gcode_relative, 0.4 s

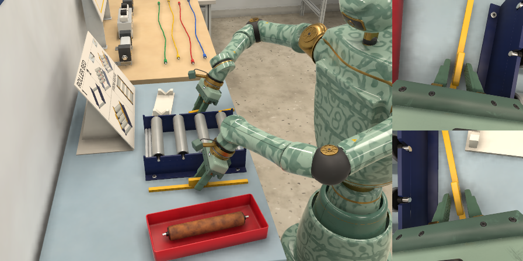R 485 -361 20, 47 -2 -88, -3 -100 0, 30. L 613 -11 19, 49 -13 -86, -25 -97 0, 30. Camera 936 873 879, -28 -77 -58, -94 35 -2

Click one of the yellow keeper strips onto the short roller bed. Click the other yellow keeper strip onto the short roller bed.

T1 G91 G1 X-0.2 Y-0.5 Z0.4 A0.0 B0.0 C0.0 S0.2
T2 G91 G1 X0.3 Y-0.3 Z0.9 A0.0 B0.0 C0.0 S0.2
